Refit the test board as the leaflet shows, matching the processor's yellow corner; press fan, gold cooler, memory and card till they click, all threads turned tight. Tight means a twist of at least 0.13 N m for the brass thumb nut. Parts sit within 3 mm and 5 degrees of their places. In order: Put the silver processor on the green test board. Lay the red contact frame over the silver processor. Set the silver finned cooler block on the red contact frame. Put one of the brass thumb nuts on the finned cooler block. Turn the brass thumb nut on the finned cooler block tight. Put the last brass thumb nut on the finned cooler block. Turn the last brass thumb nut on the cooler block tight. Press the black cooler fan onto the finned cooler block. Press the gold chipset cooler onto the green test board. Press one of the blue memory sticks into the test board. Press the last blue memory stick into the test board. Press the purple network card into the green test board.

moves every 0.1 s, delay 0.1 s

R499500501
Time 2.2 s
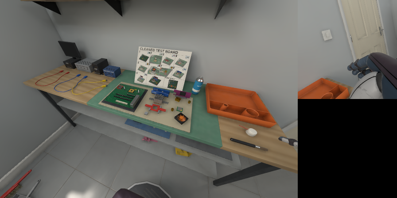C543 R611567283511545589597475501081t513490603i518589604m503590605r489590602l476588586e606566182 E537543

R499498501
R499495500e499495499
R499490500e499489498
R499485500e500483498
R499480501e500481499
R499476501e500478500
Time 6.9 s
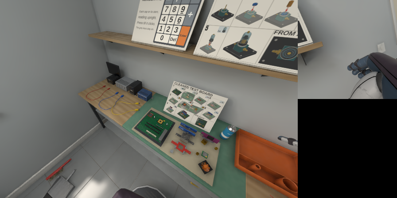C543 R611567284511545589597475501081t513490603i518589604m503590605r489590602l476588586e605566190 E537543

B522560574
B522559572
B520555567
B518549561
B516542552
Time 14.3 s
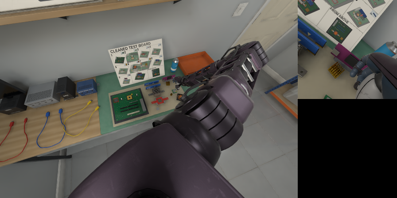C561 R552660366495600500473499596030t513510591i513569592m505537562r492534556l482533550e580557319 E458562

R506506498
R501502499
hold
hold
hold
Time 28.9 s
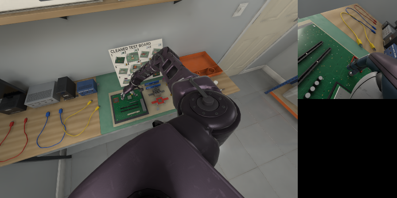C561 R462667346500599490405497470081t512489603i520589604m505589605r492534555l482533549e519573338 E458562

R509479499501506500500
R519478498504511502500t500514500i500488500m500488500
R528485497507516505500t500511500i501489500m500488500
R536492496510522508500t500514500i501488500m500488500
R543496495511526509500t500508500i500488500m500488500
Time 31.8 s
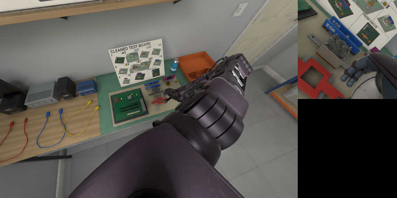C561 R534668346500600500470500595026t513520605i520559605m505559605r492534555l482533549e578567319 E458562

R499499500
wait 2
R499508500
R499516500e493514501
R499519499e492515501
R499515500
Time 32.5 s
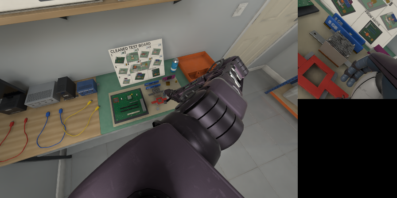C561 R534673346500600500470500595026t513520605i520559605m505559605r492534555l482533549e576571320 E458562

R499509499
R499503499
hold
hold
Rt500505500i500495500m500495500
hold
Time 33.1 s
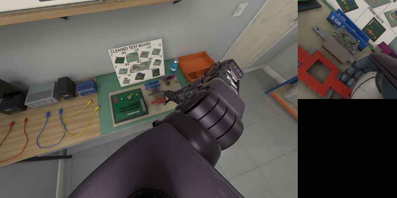C561 R534675346500600500470500595025t513521605i520558606m505558605r492534555l482533549e575573319 E458562

Rt500505500i500494500m500495500
Rt500504500i500494500m500495500
Rt500504500i500494500m500495500
Rt500501500i500498500m500499500
Rt501508497i499496498m500498498
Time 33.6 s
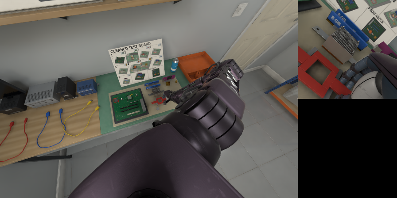C561 R534675346500600500470500595015t513524605i521552606m505552606r492534555l482533549e575573319 E458562

Rt501516495i498494497m500495497r500500498l501501498
Rt502520493i498491496m500492496
Rt502518494r500500497
R499498499i499490497l500500498
R499494499m499492497r500500498
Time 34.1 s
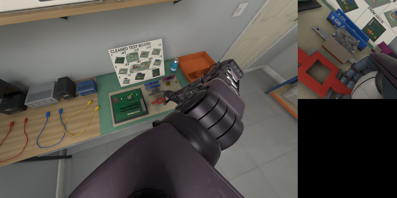C561 R534675346500600500470500595013t513526604i520552605m506552605r492534552l482534547e575573319 E458562

R496485500r500500498l500500498
R490473501
R479469502i498491497r499500498l500501498
R468474503
R455483504r500500498l500501498
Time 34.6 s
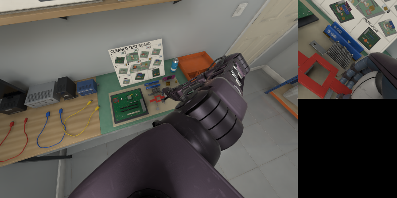C561 R527664347500600500470500595013t513526604i520551605m505552605r491534549l482534544e576567321 E458562

R444491505
R438495506
R435496506r500501499
R433496506e458528512
R435496505e455525511
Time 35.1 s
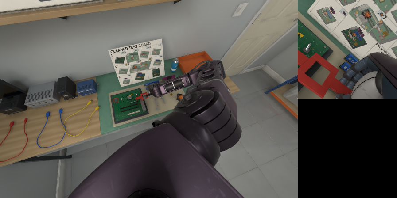C561 R496661350500600499470501595013t513526604i520552605m505552605r492535548l482535543e561581326 E458562

R441498505e457521508
R451501504e462518505
R464504503e470513502
R477507501
R488507500501500501500
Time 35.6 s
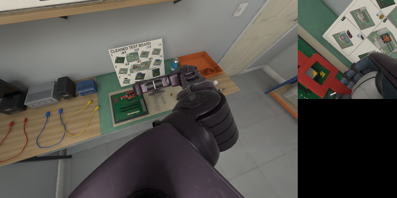C561 R475661352501600499470501595013t513526604i520552605m505552605r492535548l482535543e545588328 E458562

R495504500
hold
hold
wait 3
R500499498
hold
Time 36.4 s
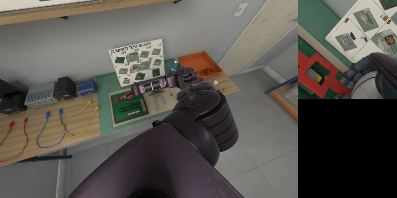C561 R473663353500600500470500595013t513526604i520552605m505552605r492535548l482535543e542590328 E458562

hold
R500500499
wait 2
R500501499499500502500
R500503500499500505500
R501505500499500506500
R501505500499500506500
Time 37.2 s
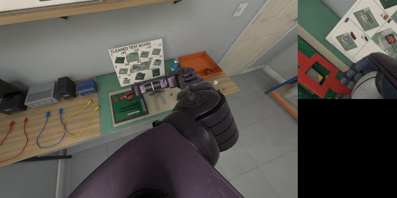C561 R473664353497600499470500595013t513526604i520552605m505552605r492535548l482535543e543590327 E458562

R500503500
R500502499
R499502499
R499502499
R500502499
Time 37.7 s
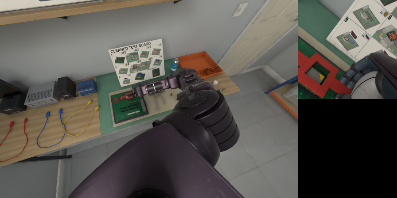C561 R473666353491600498470499595013t513526604i520552605m505552605r492535548l482535543e544591326 E458562

R500504499
R500506499
R499507499
R499507499
R499508499
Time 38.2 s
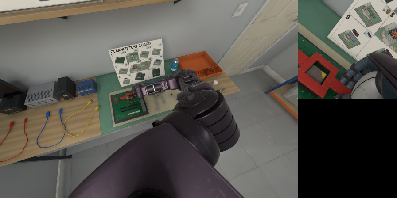C561 R473669353491600498470499595013t513526604i520552605m505552605r492535548l482535543e543593326 E458562

R500508499
R500508499
hold
hold
hold
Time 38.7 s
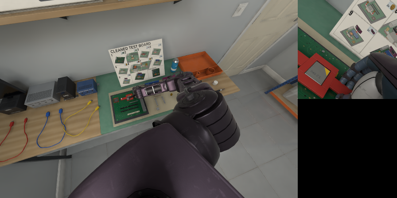C561 R473672353491600498470499595014t513526605i520552606m505552605r492535548l482535543e542594325 E458562

Rt501514496i499493498m500495499r500501500
Rt500505499i500498500m500498500
Rt500499500i500501500m500501500r500499500
R500502499t500497500i500503500m500503500r500499500
Rt500495500i500505500m500505500
Ri500504500
Rm500504500
Rt500496500
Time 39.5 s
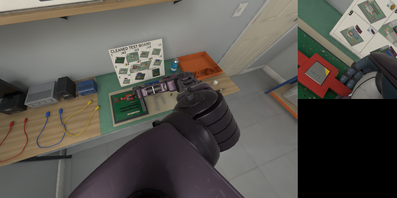C561 R473672353491600498470499595021t513523604i520556606m505556604r492534548l482535543e542594325 E458562

Rt500495500i500502499m500503500
Rm500502501
R500500498t500496501
R500495498i500501500m500503501r500499508l500498507
R500490499t501506499i500498500m500499500r500499507l500498506
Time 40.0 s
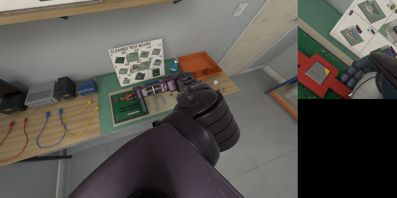C561 R473671353491600498470499595028t512518605i520558605m505559605r492534549l482534544e543594325 E458562

R499490500t501515496i499494499m500494498r499500503l500499503
Rt502519494i499492498m500492497r500500498l501501498
Rt499496501i500502501m500501501r500500501l500500501
Rr500500502
Rr500501503l500499502
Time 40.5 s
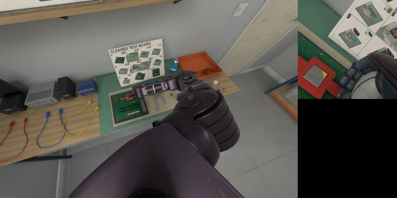C561 R473669353491600498470499595018t513526603i520556605m505556605r492533554l482533549e544593325 E458562

R500495499t500484501i500513500m500513500r500500501l500500501
R501486499t500477500i500522500m500522500r500500501
R505476499503500502500e513487506
R512468500509500505500
R522470501516500507500m500504500
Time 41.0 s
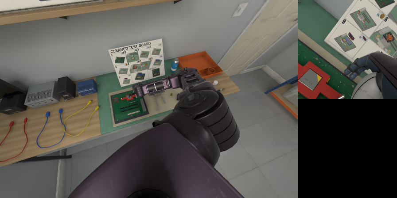C561 R475660353488599504470493595065t512501604i520579606m505578605r492534555l482533550e549588327 E458562

R532481503523501508500
R542493504523501506500
R549501506516501500500
R554505509508501494500
R553505510503502492500
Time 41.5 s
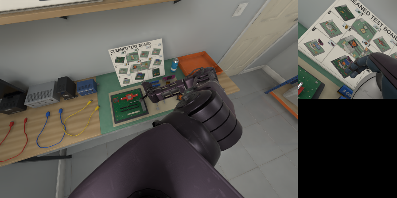C561 R494655357483593531472465590067t512500604i520579606m505580605r492534555l482533550e562585323 E458562

R548507511494502491500e518473502
R540509511480501489500
R528509509474500491500
R517509506478500495500
R509507503487500498500
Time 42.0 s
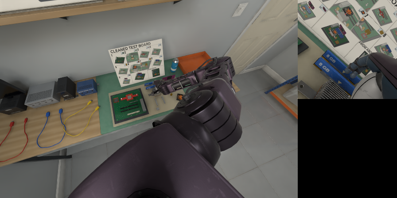C561 R515661361499600505470495595068t512499604i520579606m505580605r492534555l482533550e571572324 E458562

R503503501494500499500
hold
R499499499
hold
R500501499
R499506500
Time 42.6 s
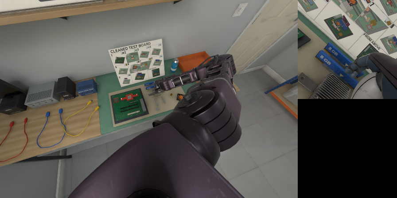C561 R517662361500600500470500595068t512499604i520579606m505580605r492534555l482533550e571571324 E458562

R499512500
R499515500
R500514499
R499513499
R500511499
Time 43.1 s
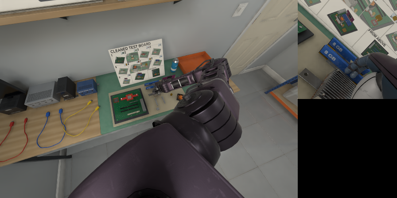C561 R517669361500600500470500595068t512499604i520579606m505580605r492534555l482533550e568576324 E458562

R499507499
hold
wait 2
Rt500507501i500496500m500495500
hold
Rt500506500i500496500m500495500
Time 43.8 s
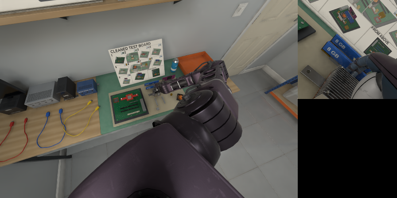C561 R516671361500600500470500595062t512502605i520577606m505577605r492534555l482533550e567577323 E458562

Ri500496500m500495500
Rt500503500i500496500m500495500
Rt500499500i500501500m500500499
Rt501509500i500497500m500497499r500500499
Rt501518499i500493500m500492499r500500497l501500498
Rt501524497i499489500m500488499
Ri499489500
